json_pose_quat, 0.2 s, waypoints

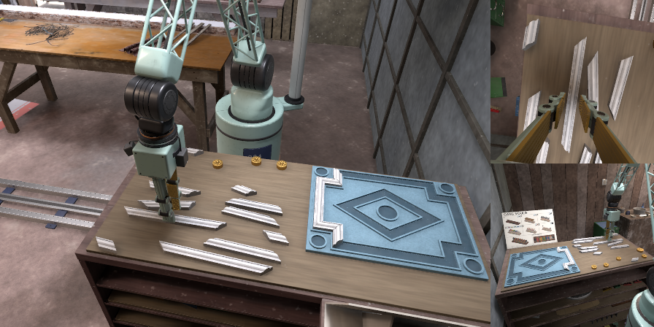R 571 -385 63, 0 0 -100, -90 44 0, 34. Base. Camera 1277 -378 786, -74 21 -64, 26 96 1
{"arm": {"position": [0.571, -0.385, 0.063], "rotation": [0.001, 0.527, -0.850, -0.001], "gripper": 0.034}, "base": [0.000, 0.000, 0.000]}

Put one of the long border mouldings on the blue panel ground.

{"arm": {"position": [0.571, -0.385, 0.047], "rotation": [0.000, 0.527, -0.850, 0.000]}}
